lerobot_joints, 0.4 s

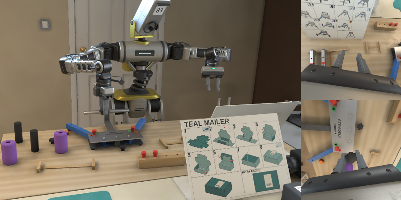R joints 78 51 -72 84 82 -98 -74, 504 -307 187, 0 0 -100, 96 28 0, 29. L joints 77 77 -70 126 72 -69 36, 457 275 253, 57 -15 -81, -26 -97 -1, 36. Torso joints 419. Base. Camera 1925 -550 670, -91 30 -28, 30 95 4
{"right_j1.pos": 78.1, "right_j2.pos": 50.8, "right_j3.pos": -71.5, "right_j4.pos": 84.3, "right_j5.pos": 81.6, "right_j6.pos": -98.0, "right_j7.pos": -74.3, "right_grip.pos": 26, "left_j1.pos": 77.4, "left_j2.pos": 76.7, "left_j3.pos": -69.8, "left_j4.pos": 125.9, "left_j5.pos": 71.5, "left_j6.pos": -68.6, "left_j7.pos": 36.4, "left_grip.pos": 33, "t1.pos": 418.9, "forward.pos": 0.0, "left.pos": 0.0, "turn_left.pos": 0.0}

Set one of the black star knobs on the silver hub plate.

{"right_j1.pos": 76.5, "right_j2.pos": 50.5, "right_j3.pos": -74.9, "right_j4.pos": 89.1, "right_j5.pos": 81.5, "right_j6.pos": -94.2, "right_j7.pos": -101.4, "right_grip.pos": 0, "left_j1.pos": 77.4, "left_j2.pos": 76.7, "left_j3.pos": -69.8, "left_j4.pos": 125.9, "left_j5.pos": 71.5, "left_j6.pos": -68.6, "left_j7.pos": 36.4, "left_grip.pos": 33, "t1.pos": 419.0, "forward.pos": 0.0, "left.pos": 0.0, "turn_left.pos": 0.0}
